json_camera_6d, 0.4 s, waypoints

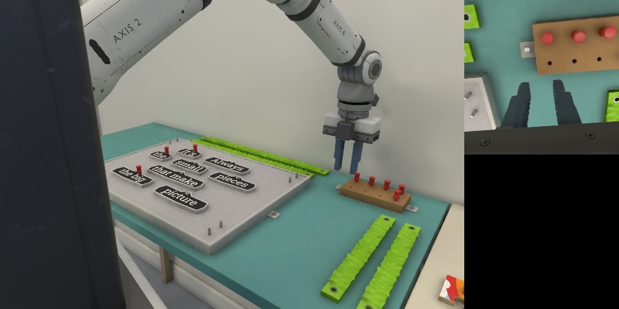R 263 28 777, 0 93 37, 77 24 -60, 26. Base. Camera 1183, 0 -93 -36
{"arm": {"position": [0.263, 0.028, 0.777], "rotation": [0.642, -0.279, 0.714, 0.767, 0.236, -0.597], "gripper": 0.026}, "base": [0.000, 0.000, 0.000]}

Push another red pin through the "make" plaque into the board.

{"arm": {"position": [0.358, 0.054, 0.724], "rotation": [0.642, -0.281, 0.714, 0.767, 0.232, -0.599], "gripper": 0.026}, "base": [0.000, 0.000, 0.001]}
